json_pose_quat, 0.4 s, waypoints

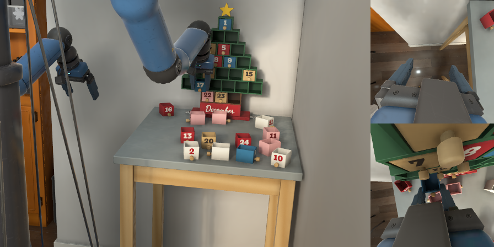R 741 -212 888, 46 7 -88, 16 -99 0, 40. L 549 149 863, 49 -4 -87, -9 -100 0, 94. Base. Camera -852 -651 1259, 91 28 -30, 30 -95 4
{"right": {"position": [0.741, -0.212, 0.888], "rotation": [0.018, -0.968, -0.076, -0.240], "gripper": 0.040}, "left": {"position": [0.549, 0.149, 0.863], "rotation": [0.012, 0.966, -0.041, 0.256], "gripper": 0.094}, "base": [0.000, 0.000, 0.000]}

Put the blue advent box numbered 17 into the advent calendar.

{"right": {"position": [0.762, -0.210, 0.889], "rotation": [0.018, -0.967, -0.076, -0.241], "gripper": 0.034}, "left": {"rotation": [0.013, 0.966, -0.041, 0.256]}}
